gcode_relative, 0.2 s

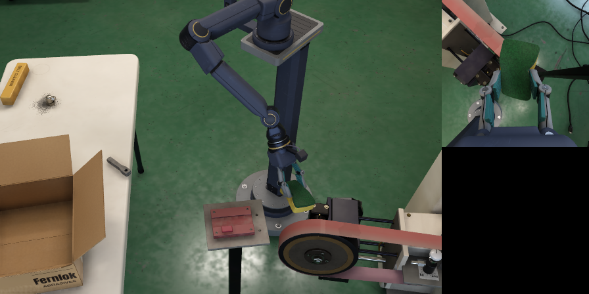R 422 332 792, 11 54 -84, 98 -20 1, 45. Camera 1256 800 1960, -51 -46 -73, -66 75 -1

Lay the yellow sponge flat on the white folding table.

G91 G1 X15.6 Y-45.1 Z1.6 A-0.1 B0.0 C-8.0 S43.5
